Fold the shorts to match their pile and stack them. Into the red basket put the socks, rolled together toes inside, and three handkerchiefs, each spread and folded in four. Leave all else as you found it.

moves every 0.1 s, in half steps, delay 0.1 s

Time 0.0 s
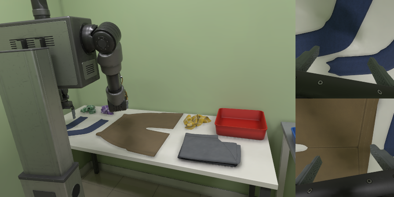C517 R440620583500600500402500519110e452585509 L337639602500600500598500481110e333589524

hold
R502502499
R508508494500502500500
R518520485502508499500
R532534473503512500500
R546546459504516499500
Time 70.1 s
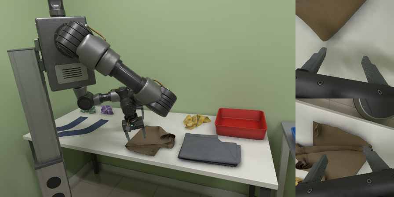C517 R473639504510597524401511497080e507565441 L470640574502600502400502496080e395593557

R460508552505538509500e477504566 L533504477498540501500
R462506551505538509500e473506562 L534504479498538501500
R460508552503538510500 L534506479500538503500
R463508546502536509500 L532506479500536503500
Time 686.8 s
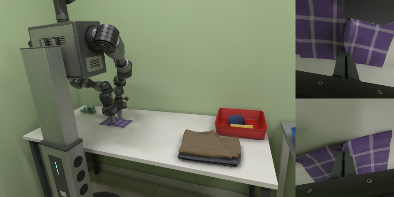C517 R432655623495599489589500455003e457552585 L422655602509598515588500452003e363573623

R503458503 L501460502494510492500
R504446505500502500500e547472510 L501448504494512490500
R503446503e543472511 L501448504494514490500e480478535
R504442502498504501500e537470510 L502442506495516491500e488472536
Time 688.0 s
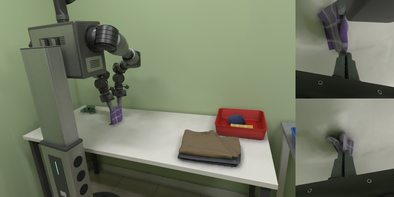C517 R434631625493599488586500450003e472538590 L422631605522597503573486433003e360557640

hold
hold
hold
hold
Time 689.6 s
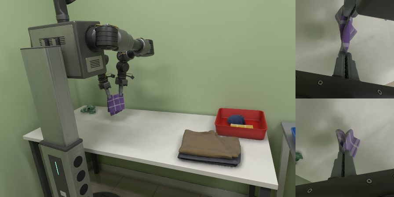C517 R439607623480598499555510417003e495522587 L420607610517598508547499412003e375518652

R507472489503530503500 L496470508508520506500e528440492
R511478485501530502500 L501476507505524503500e512456498
R510480484500530500500e522484489 L502480506504526502500e501472502
R509482482500530500500e520474493 L502482509503526500500e491480505
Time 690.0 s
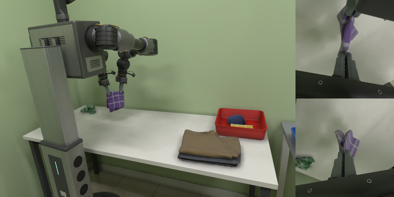C517 R440601620479598506535513407003e503520582 L419601612515598510531505405003e380506651

R508480485500530500500e516476494 L504480507503526500500
R507482484498530501500e518486490 L502482506503526500500
R510480484498530501500 L502480506504526502500
R511482483500530500500e515482493 L502482506504528502500
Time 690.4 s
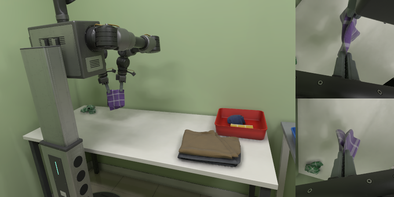C517 R442598617481598509517512402003e505517581 L420598613516598510516507402003e379503652

R509488482500528500500e512478495 L507486505504528499500
R506494482500528500500e512480495 L508492506504528499500
R504496483501528502500 L508496506503528497500
R504496483501528502500 L509498505503528497500
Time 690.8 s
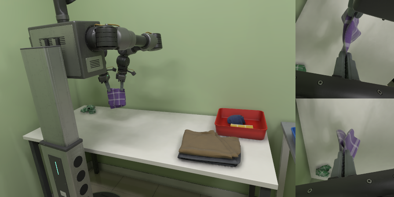C517 R444595614483598514495513401003e509513580 L421595615518598509495510401003e377500653

R504496483501528502500 L508498504503528497500
R506498482500528500500 L508498504504528499500e490506506
R507498481500528500500 L508496504504526499500e488512507
R506496482501524502500e503490497 L508496504503524497500e487506506
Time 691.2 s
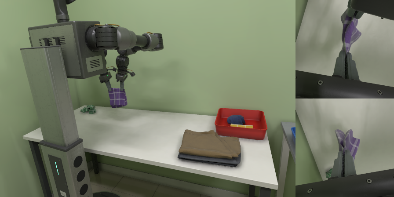C517 R445595610485597517476514404003e510514578 L423595615521597508476513404003e375502654

R504498489501516502500e506490498 L505498503502516499500e490502503
Re500492500 L503498503502508499500
hold
hold
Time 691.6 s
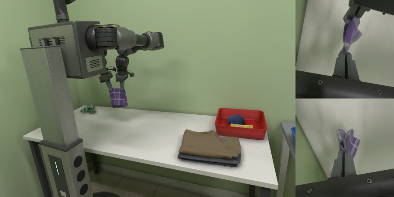C517 R445595609486597519469514406003e511512578 L424595616522597507469514406003e374502654

hold
hold
hold
hold
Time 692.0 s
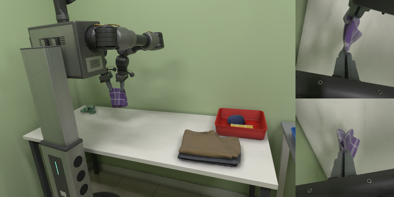C517 R445595609486597519469514406003e511512578 L424595616523597507469514406003e373502654

hold
R500500500500502500500
hold
hold
hold
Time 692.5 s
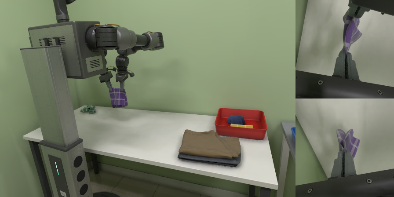C517 R445595609486597519469514406003e511512578 L424595616523597507469514406003e373502654

hold
B499500503
B498500509
B497500517
B496500524
B495500530
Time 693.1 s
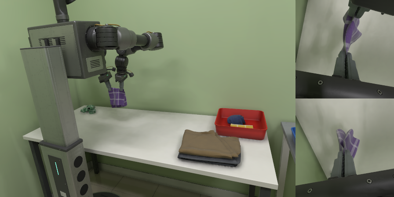C517 R443595610485597519471514405003e509512580 L422595616522597507471514405003e370502653

L497500500 B494500537
R498498501 L497500500 B492500544
B491500550
R497498500 B490500555
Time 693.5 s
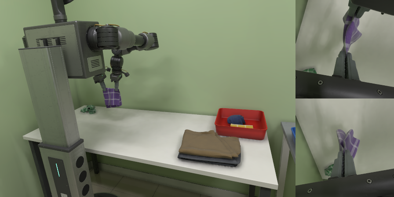C517 R431595613483597517482514403003e498512594 L408595617521597510483514402003e350502647

B489499560
B488499565
R499500498500498500500 B487499570
B487499574
